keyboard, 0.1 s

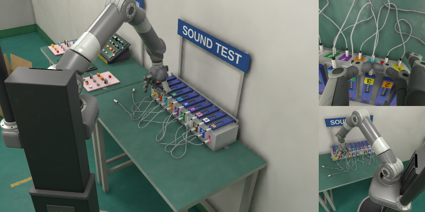R 21 995 1566, 10 99 -3, -63 9 77, 0, tips 0 -11 159, 30 99 173, 0 11 160, -30 100 174. Base. Camera 1912, 1 57 82, 100 -1 0

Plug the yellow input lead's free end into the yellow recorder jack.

> a1
